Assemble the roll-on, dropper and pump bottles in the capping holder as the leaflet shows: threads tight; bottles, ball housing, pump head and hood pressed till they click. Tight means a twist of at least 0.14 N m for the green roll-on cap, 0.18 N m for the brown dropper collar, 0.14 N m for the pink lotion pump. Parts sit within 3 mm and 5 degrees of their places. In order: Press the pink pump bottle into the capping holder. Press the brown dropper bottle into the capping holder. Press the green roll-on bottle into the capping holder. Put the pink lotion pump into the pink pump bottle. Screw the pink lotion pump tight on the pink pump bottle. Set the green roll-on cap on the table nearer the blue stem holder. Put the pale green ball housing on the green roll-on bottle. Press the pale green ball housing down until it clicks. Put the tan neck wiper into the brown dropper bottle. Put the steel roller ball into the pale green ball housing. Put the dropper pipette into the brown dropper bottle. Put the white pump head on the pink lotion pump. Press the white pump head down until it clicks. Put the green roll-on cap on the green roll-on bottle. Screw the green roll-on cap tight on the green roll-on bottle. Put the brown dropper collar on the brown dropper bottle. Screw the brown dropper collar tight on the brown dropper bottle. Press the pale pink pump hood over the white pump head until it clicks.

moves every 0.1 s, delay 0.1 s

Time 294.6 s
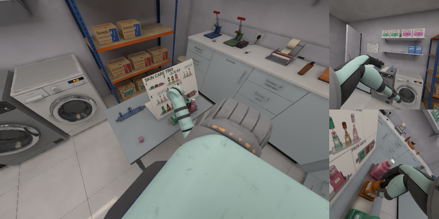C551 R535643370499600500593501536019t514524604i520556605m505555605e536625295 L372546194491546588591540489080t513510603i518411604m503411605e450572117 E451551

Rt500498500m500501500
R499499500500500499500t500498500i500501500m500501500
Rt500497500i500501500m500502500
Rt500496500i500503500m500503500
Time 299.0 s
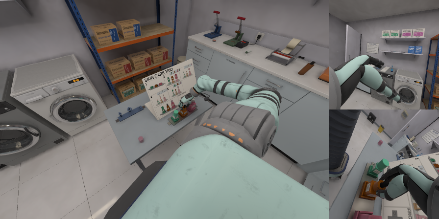C551 R535643370501600500401501487019t511523604i520555605m505554605e595574323 L372546194491546588591540489080t513510603i518411604m503411605e450572116 E451551

R501500499500547500500
R500500498500542501500t506519494e510482492
R499500496500542501500e509517475
R498500497500547501500e503553458
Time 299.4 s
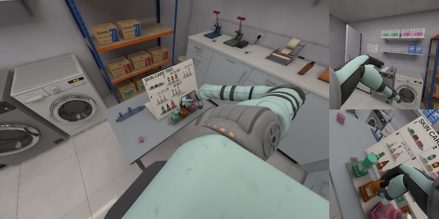C551 R535643370501600499415501553019t511523604i520555605m505555605e602566317 L372546194491546588591540489080t513510603i518411604m503411605e450572116 E451551

R499499498501552500500
R499499498501554500500
R498499498501554500500
R497499499501553500500
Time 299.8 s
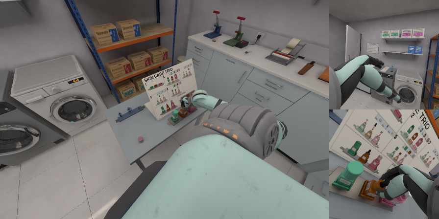C551 R535644370500600499476501597019t512524604i520556606m505555605e598590301 L372546194490546588591540489080t513510603i518411604m503411605e449572117 E451551

R497499500500553500500
R497499500500553500500
R497499501500553499500
R497499501500553499500
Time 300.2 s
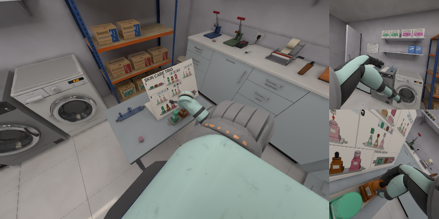C551 R535644370499600500552500585019t513523604i520556606m506554605e575615295 L372546194490546588591540489080t513510603i518411604m503411605e449572117 E451551

R497499501500549499500
R497499501499541499500
R497499501499528499500t502510497i499495498m500495498
Rt501500500i500499500m500499500
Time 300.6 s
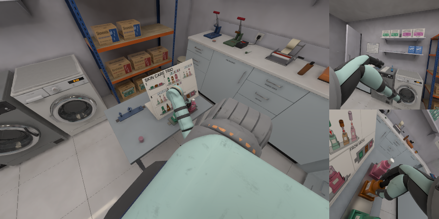C551 R535644370500600500594500535019t513523604i520555605m505554605e539625295 L372546194490546588591540489080t513510603i518411604m503411605e450572117 E451551

R498499501500503500500t500499500i500501500m500501500
Rt501498500i500501500m500501500
Rt501498500i500502500m500501499
Rt501497500i500502500m500502499
